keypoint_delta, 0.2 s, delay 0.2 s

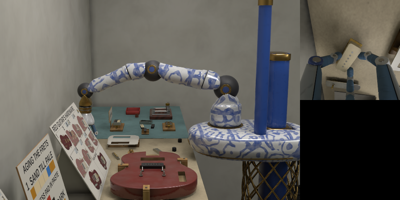R -313 570 1934, -5 100 0, 91 4 -40, 46, tips 0 -32 146, 26 16 146, -26 16 146. Base. Camera 600, 0 19 98, 100 1 0

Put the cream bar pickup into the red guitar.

R500496500517501492482500508t500508498i493496498m507495498 B500500500
